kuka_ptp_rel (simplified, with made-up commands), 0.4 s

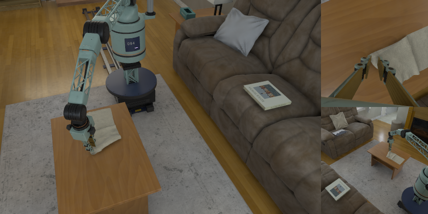R joints 30 85 38 1 67 93, 908 -495 509, -15 10 -98, -83 53 18, 24. Torso joints 26. Base. Camera 1946 -478 1688, -69 28 -67, 36 93 1

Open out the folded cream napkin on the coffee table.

PTP_REL {A1 -2.50, A2 -8.21, A3 21.57, A4 -9.41, A5 -13.27, A6 10.55}
